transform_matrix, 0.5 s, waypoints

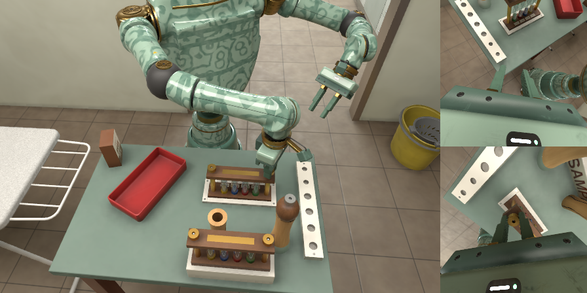R 574 -50 138, -1 0 -100, 56 -83 0, 23. L 462 182 173, 16 -62 -77, -97 -26 0, 33. Base. Camera 984 -366 808, -61 25 -75, 41 91 -3
right matrix: 0.826 0.563 -0.005 0.574 0.563 -0.826 0.000 -0.050 -0.004 -0.003 -1.000 0.138; gripper: 0.023
left matrix: 0.198 -0.966 0.165 0.462 -0.742 -0.258 -0.619 0.182 0.641 0.001 -0.768 0.173; gripper: 0.033
base: 0.000 0.000 0.000

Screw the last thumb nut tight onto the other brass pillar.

right matrix: 0.889 -0.459 -0.005 0.573 -0.459 -0.889 0.001 -0.050 -0.005 0.002 -1.000 0.138; gripper: 0.020
left matrix: 0.198 -0.966 0.165 0.461 -0.742 -0.258 -0.619 0.182 0.641 0.000 -0.768 0.173
